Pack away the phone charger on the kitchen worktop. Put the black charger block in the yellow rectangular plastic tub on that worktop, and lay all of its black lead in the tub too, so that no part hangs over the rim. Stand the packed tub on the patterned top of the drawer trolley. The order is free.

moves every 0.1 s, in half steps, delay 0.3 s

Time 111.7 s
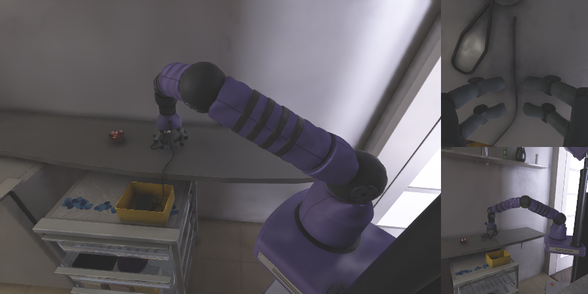C535 R457622422500600500595500532017t518483630i518517629m482516629r482483629e494535352

R503510495t500506498i500490496m500490496r500510496
R503510495t500500501i500501501m500501501r500499501
R503508497m500504502r500497502
R502506499
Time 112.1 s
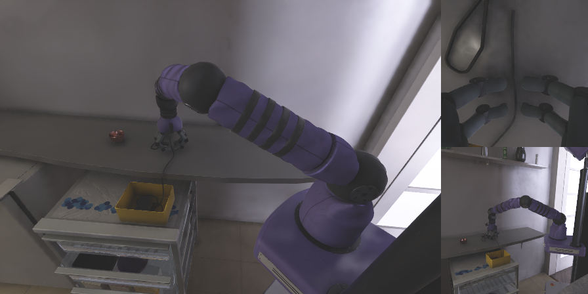C535 R457624421500600500595500532014t518485629i518514629m482514630r482485629e494534351

R500506500
R500506500
R500506500e495510495
R500506500e495510495
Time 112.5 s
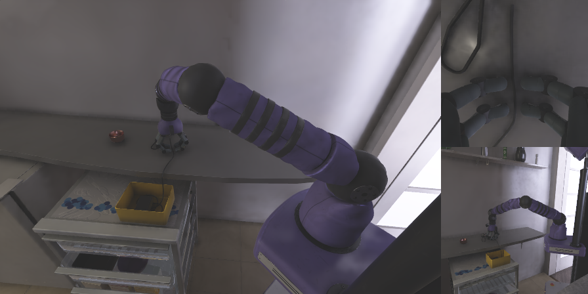C535 R458626421500600500595500532015t518484631i518515630m482515630r482485630e494535351

R500506500e498506499
R502506499e500502500
R502508499
R502510499
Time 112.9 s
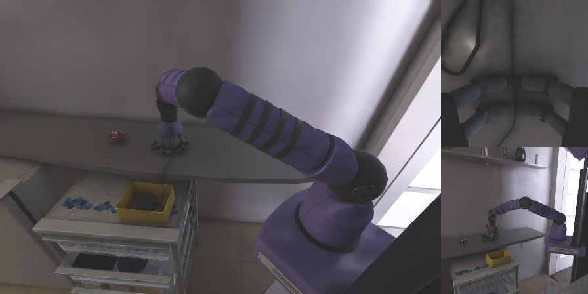C535 R457627421500600500595500532016t518484631i518516631m482516631r482484630e493537350

R500500500
Rm500501501
hold
hold
hold
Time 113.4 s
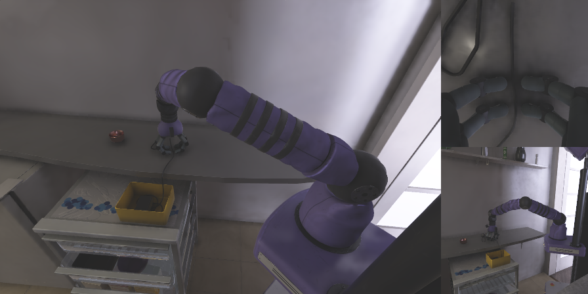C535 R457627421500600500595500532016t518484630i518516630m482515630r482484630e493537351

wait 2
R502502499t500503500i500498500m500498500r500502500
Rt500505500i500495500m500495500r500505500
hold
Rt500504500i500495500m500495500r500505500
Rt500503500i500495500m500495500r500505500
Rt500503500
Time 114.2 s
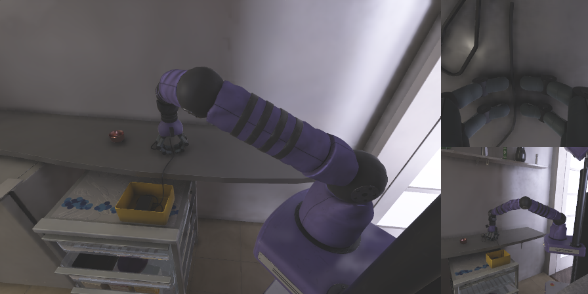C535 R458627421500600500595500532010t518488630i518513630m482513630r482487630e493537351

Rt500503500i500496500m500496500r500504500
Rt500503500i500496500m500495500r500505500
Rt500504500i500496500
Rt500504500i500495500m500495500r500505500
